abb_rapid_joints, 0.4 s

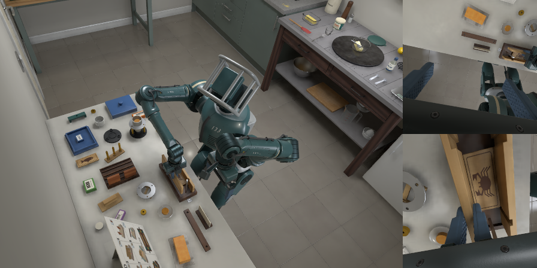R joints 110 4 -115 111 -79 61 10, 320 35 106, 1 0 -100, -100 -1 -1, 12. L joints 1 145 21 75 145 -115 8, 326 373 550, 0 0 -100, 0 -100 0, 110. Torso joints 401. Base. Camera 715 775 1449, -38 -53 -76, -86 49 9
T_ROB_R: MoveAbsJ [109.7,3.7,-115.2,111.0,-78.7,61.5,9.6], vmax, fine, tool0;
T_ROB_R: g_MoveTo 11.5;
T_ROB_L: MoveAbsJ [1.3,145.3,20.5,75.0,144.5,-115.2,8.4], vmax, fine, tool0;
T_ROB_L: g_MoveTo 110.0;
Set_torso [401.4];
Set_base [0.0,0.0,0.0];

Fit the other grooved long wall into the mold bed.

T_ROB_R: MoveAbsJ [109.0,2.7,-115.9,110.1,-79.4,61.3,9.9], vmax, fine, tool0;
T_ROB_R: g_MoveTo 0.5;
Set_base [-0.1,-0.1,0.0];
